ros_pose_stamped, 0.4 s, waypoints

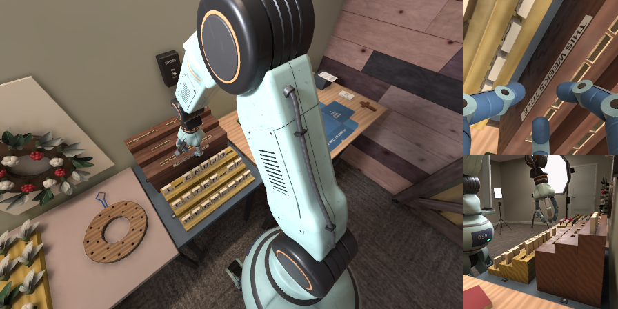R 489 -2 208, 21 0 -98, 98 0 21, 35, tips 0 -25 147, 22 13 147, -22 13 147. Base. Camera 29 164 790, 46 -37 -80, -63 -78 0
pose: {position: {x: 0.4892, y: -0.0020, z: 0.2082}, orientation: {x: 0.703, y: 0.704, z: 0.074, w: 0.074}}
gripper: {position: 0.0349}
thumb: {thumb_x: 0.0000, thumb_y: -0.0255, thumb_z: 0.1466}
index: {index_x: 0.0221, index_y: 0.0127, index_z: 0.1470}
middle: {middle_x: -0.0221, middle_y: 0.0127, middle_z: 0.1468}
base: {forward: 0.0000, left: 0.0000, turn_left: 0.000}

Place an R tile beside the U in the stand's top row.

pose: {position: {x: 0.3569, y: 0.0594, z: 0.1368}, orientation: {x: 0.707, y: 0.707, z: 0.010, w: 0.010}}
thumb: {thumb_x: 0.0000, thumb_y: -0.0250, thumb_z: 0.1467}
index: {index_x: 0.0219, index_y: 0.0127, index_z: 0.1471}
middle: {middle_x: -0.0228, middle_y: 0.0124, middle_z: 0.1467}
base: {forward: 0.0000, left: 0.0001, turn_left: 0.000}
